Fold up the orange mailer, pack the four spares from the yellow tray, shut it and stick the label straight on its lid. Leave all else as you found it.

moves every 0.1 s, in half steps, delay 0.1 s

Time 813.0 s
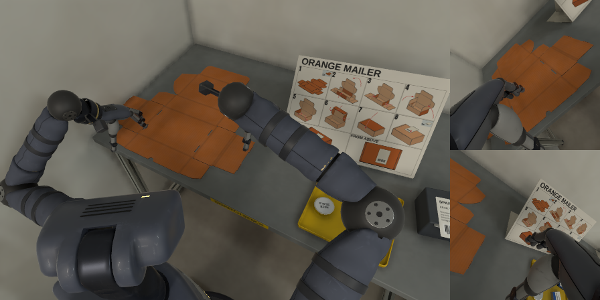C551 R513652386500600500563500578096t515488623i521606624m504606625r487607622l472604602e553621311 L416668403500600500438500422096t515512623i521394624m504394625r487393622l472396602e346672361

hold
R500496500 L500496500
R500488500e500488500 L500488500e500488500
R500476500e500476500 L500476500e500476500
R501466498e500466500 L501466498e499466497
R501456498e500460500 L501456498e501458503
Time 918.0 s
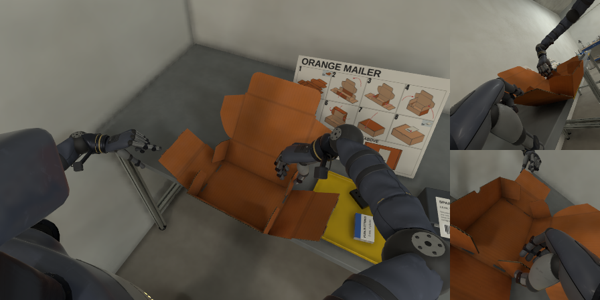C551 R534687373495600493414500552023t515527624i521566626m504566626r487566622l472568609e564621291 L427691399574567491433573491064t515508624i515401626m506456575r490460566l479461560e345660336

R499500502t500504500i500494500m500494500r500495500l501495500 L533532477
Rt500504500i500494500m500494500r500495500l500495500 L528524483
R497500501t500504500i500494500m500494500r500495500l500496500 L514512492
R497500501t499504500i500494500m500494500r500495500l500495500
Rt499504500i500493500m500494500r500494500l500495500
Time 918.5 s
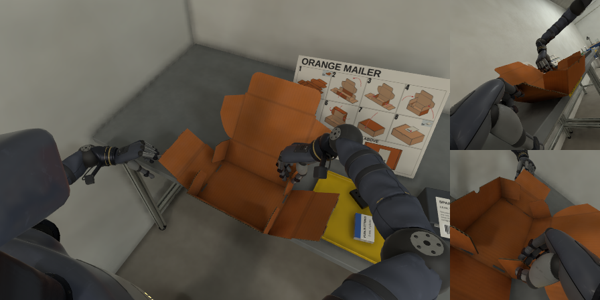C551 R534687373495600493414499552008t515533624i521557626m504556626r487559622l472560609e564621291 L433697395575566493433574487063t515508624i515403626m506456575r490460566l479461560e347666331

R496500498501500498500t500505500i500494499m500495499r500494500l500495500 L501500498
R492504489510500494500t500505500r500495500l500495500
R487508482517500489500t500502499i500496499r500494500l500494500
R483510477520498488500t502516494i499490496m500496498r500494500l500494500
R483510477520498488500t504528486i499483492m501493496 L504494497499500502500
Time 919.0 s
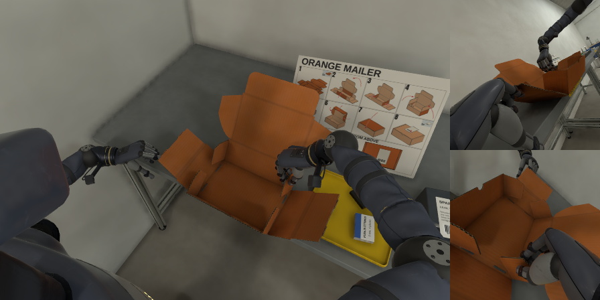C551 R532688371501600501414500552000t515536625i521552626m504551625r487550622l472552609e566620287 L433697395575566493433574487063t515508624i515403626m506456575r490460566l479461560e347666331

R484512480522496489500t505535482i498479490m501491495 L519482494495502504500
R485514482522494489500r502495497 L534468489493502505500
R486518481522490489500t504532484i500478490r502495497 L544462486492500507500
R487520482522488489500i498477489 L549462481489496508500i500495498e485478515
R487522482519488490500t502532483r500498499 L551470478487492507500i500494498e484478512
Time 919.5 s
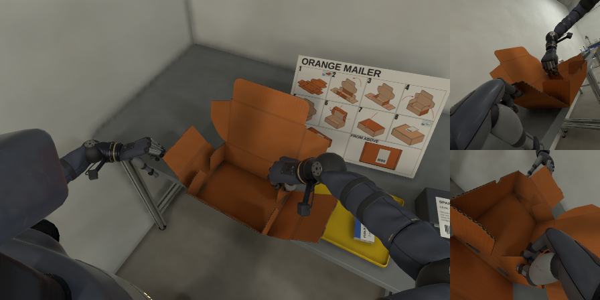C551 R528691367510597521412499547000t517539624i521552626m505549624r488545621l472549609e571619279 L440691392571569488430570484063t515508624i515404626m506456575r490460566l479461560e345663333

R489522487516488493500 L551476478488488505500i500493498e489482508
R495516493509492496500 L547480480489488503500i500492497e492484507
Ri498476488m500494497r500498499 L536482484492490502500i500492497e493486508
L520490493
hold
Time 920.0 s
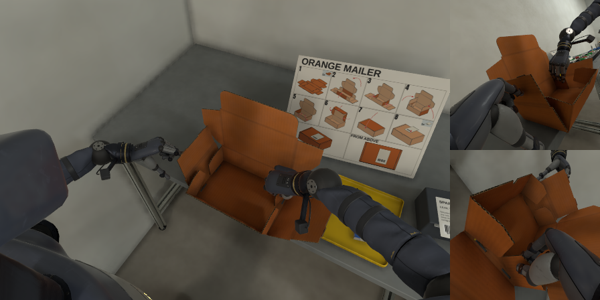C551 R526694365514594532409499541000t517539623i521553626m505548624r488544620l472549609e573620275 L452685386570571488429564471064t515508624i515400626m506456575r490460566l479461560e343658336

hold
Rt501531484 L500502500i500494497
hold
Li500494497
R501510503 Li500495497
R501514503 Li500494497
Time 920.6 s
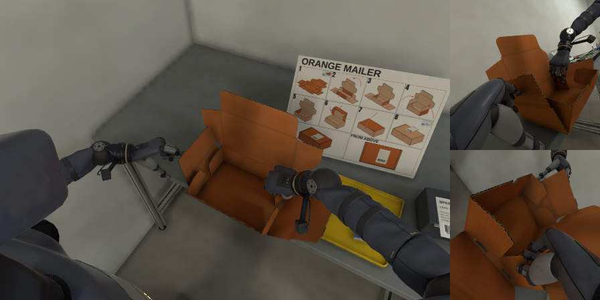C551 R526694365514594532409499541000t517539623i521553626m505548624r488543620l472549609e573620275 L452685386570571488429565471065t515508624i515399625m506456575r490460566l479461560e343658336

R501518503 Li500494497
R502520501t500531484r501498499 Li500493496
R503524499
R503526499 Li501493496
Rt503532483i498478489m499493497r500499500
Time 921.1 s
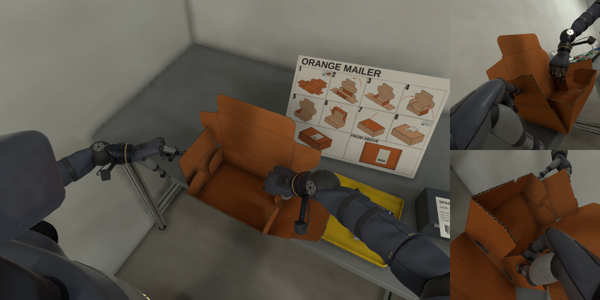C551 R526695365514593533409499541000t517539623i521553626m505548623r488543620l472549609e572621275 L452685386570571488430565471066t515508624i514397624m506456575r490460566l479461560e343658336

Li501494497
Li501494497
Li501494497
Li501494497
R503528499 L504502493497488501500
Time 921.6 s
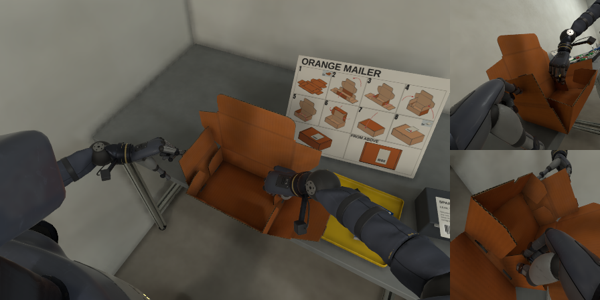C551 R526695365514593533409499541000t517540623i521553626m503548624r488543620l472549609e572621275 L452685386570571488430565471067t515507624i515395624m506456575r490460566l479461560e343658336

R503530499 L505502478493474501500i501495497
L504502468489466499500
L505502466489464499500
L509504471492464498500i500497498
L512504475495464497500i500497498
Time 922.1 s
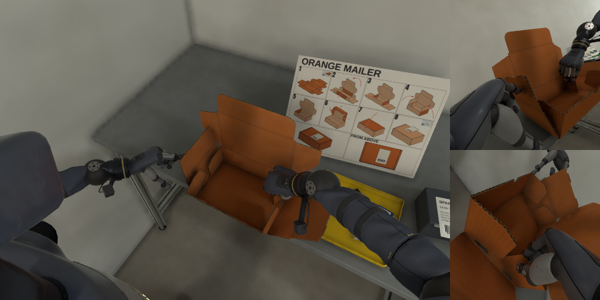C551 R526695365514593533409499541000t517540623i521554626m503548624r488543620l472549609e572621275 L452685380572570502440562450068t515507624i515394623m506456575r490460566l479461560e336654330

L514504478497464496500
L517504482500462496500i501497498e505510498
L519506486502462496500i501497498
L519506486502464496500
L521506487502464496500i501497498
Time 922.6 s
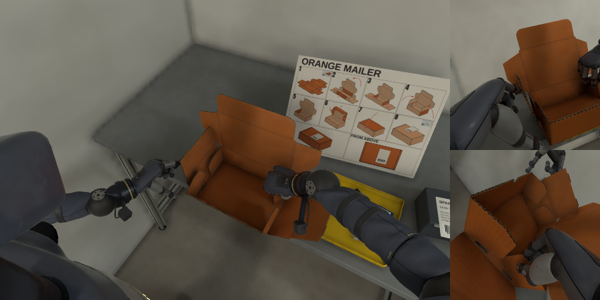C551 R526695365514593533409499541000t517540623i521554626m503548624r488543620l472549609e572621275 L455685374570567526464564432067t515507624i514394623m506456575r490460566l479461560e336654329

L522506485502464496500i502498498
L522506485502462496500
L522506485502464496500
L523504496500478500500i501498498
L521502512497496501500i501498498
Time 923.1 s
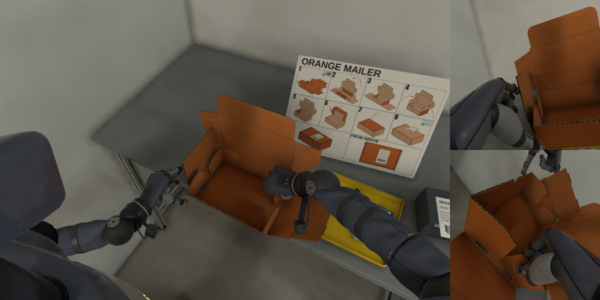C551 R526695365514593533409499541000t517540623i521554626m503548624r488543620l472549609e572621275 L459686371560564548490566425067t515507624i515395624m506456575r490460566l479461560e347672315

L519502524495506502500i501498498
L517502528492510502500i501497498
R504530497 L520500527492510502500i500496498
L520498525493510501500
L519498524495510502500i501496497
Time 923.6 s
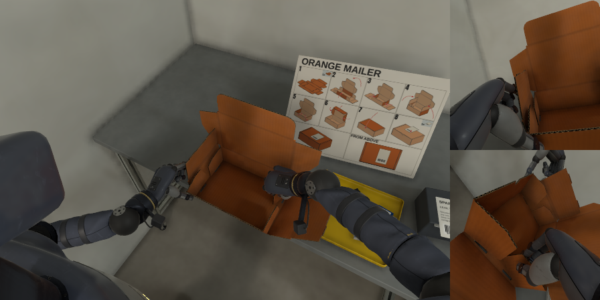C551 R526695365514593533409499541000t517540623i521554626m503548624r488543620l472549609e572621275 L463686375562567542486562423067t514509624i515396624m506456575r490460566l479461560e351673321

L517498523495510502500i501495498
L513500518495508502500t501498501e504494523
L510502510t501497501i501494497e502500508
Lt501492502i501503501m500500499l500500499
Lt501489502i501508502m500500497r500500497l500500497
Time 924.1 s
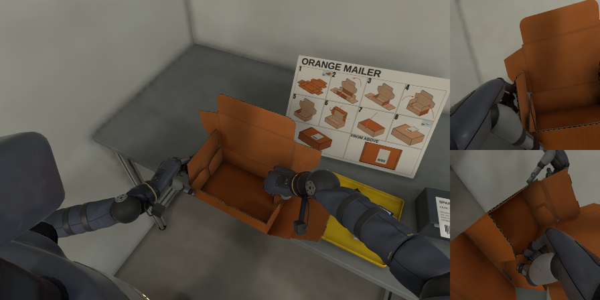C551 R526695365514593533409499541000t517540623i521554626m503548624r488543620l472549609e572621275 L466685378564569535480559421069t514509624i515395624m506456575r490460566l479461560e351671328

Li501508503
Lt501492501i501506502m500500497r500500497
Li500504501m500500497r500500497l501499498
Li500503501m500500497l501499498
L504504505498504499500t500498500i500501500m500500497r500499498l501499498
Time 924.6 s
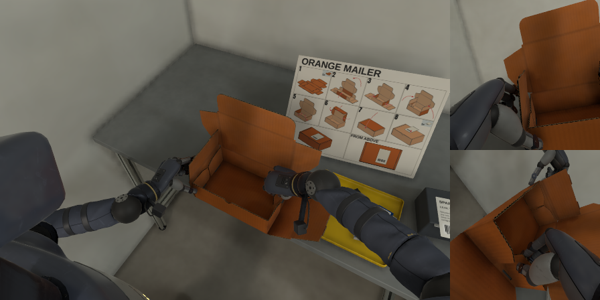C551 R526695365514593533409499541000t517540623i521554626m503548624r488543620l472549609e572621275 L466685378564568535480559422059t515502625i514401626m506456570r490460562l479460556e351671328

L503504506495514493500t500499500i501500500l500500499
L504506509493522484500t501500500i501499500m501500500r500499500
L506508510490526481500m500500502r500500501l500500501
L507508508489528483500t501500500i501498499r500500502
L508506507489528483500m500500502r500500502l501501502
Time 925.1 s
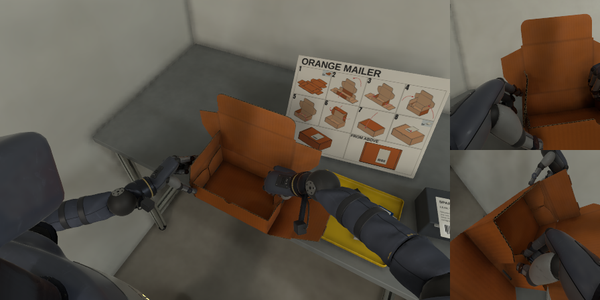C551 R526695365514593533409499541000t517540623i521554626m503548624r488543620l472549609e572621275 L467685379576562521474557422060t515503625i514400625m506456569r490459561l478460555e348667329

L509506509489528483500i501499500m500500502r500500502
L509508509486528483500l500501502
L509510509484526484500t500499500i501497499m500500502r500500501
L510510510483526486500r500500501
L513512509481524489500e514504519
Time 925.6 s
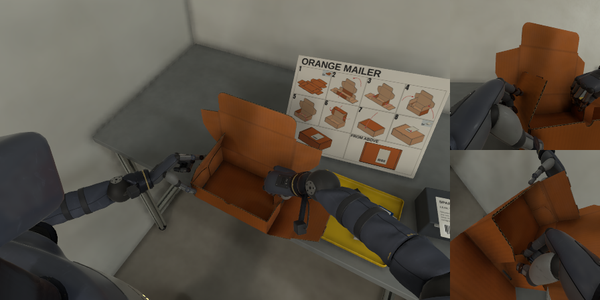C551 R526695365514593533409499541000t517540623i521554626m503548624r488543620l472549609e572621275 L468686379586550494464553423062t515505624i514400625m506456572r490459564l478461558e347667328

L516514509476520498500e508484543
L518516508474516511500e500456571
L520516509477510521500r500500501e492424598
L515518510483506527500m500500501e493404608
R504532497 L501516514491516525500e497412588
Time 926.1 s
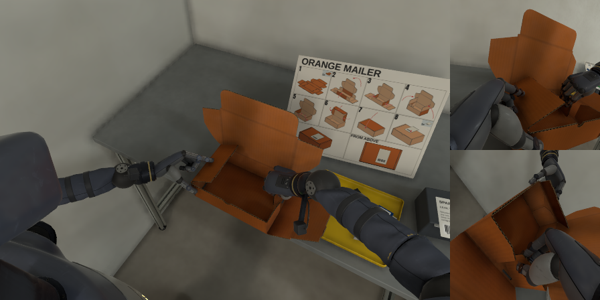C551 R526695365514593533409499541000t517540623i521554626m503548624r488543620l472549609e572621275 L470687379582551473452536420061t515505624i517402626m506456572r490460565l478461558e348660341

L492512518499528522500e506436563
L490510518503534520500t500499500e510458544
L490510518503534520500l501500501e515468538
L491510516505534521500e518476533
L491510516507534520500t500503500i498499499m500500501r500500501e523480533
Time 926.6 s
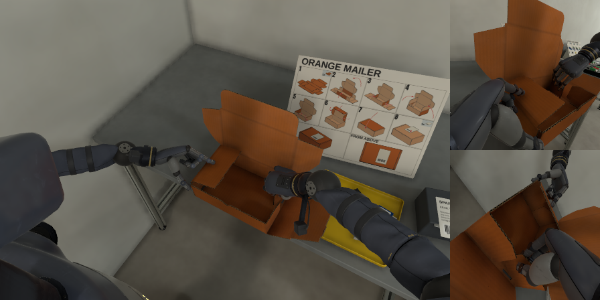C551 R526695365514593534409499541000t517540623i521554626m503548624r488543620l472549609e572621275 L468688381564563456428528437061t516504624i519400626m506456573r490460565l479461559e350646356

L495510513509534521500l500500501
L499510511510526519500i497501500
hold
L501512503501504507500i496502500
Li495503500
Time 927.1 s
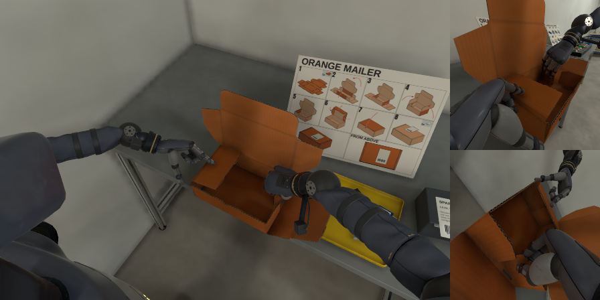C551 R526695365514593533409498541000t517540623i521554626m503548624r488543620l472549609e572621275 L466688383546573450414524455066t515507624i518397625m506456574r490460566l479461560e354642362

hold
L502504505500500500500i495504500
L502504505i494505500
hold
Li496502499
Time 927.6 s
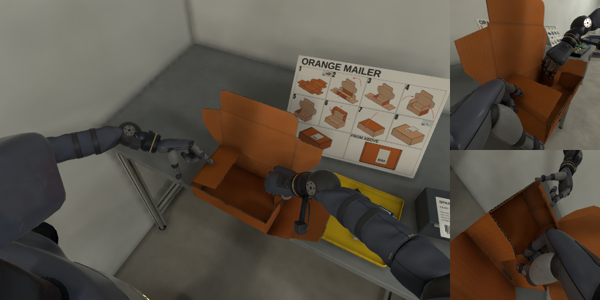C551 R526695365513593533409498541000t517540623i521554626m503548624r488543620l472549609e572621275 L466687383547573451414525455065t515507624i515400625m506456574r490460566l479461560e354642362

Li496501499
L500512504498500504500i497499498
L499520506498502508500i497498498
L500524509501508514500i497498498
L500520509507516520500i497498498
L499514511513524523500i496498498
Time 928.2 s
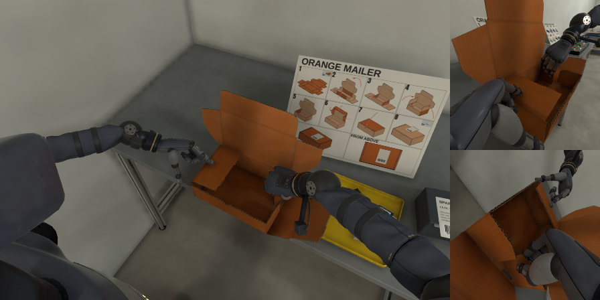C551 R526695365514593534409499541000t517540623i521554626m503548624r488543620l472549609e572621275 L465688383543575450412522458066t515507624i515397625m506456574r490460566l479461560e355642363

L499512511515528522500i496499498
L500512509517530523500i496499498
L502512508518530521500
L505512507519532520500i497501499
L506514506521532516500i498501499
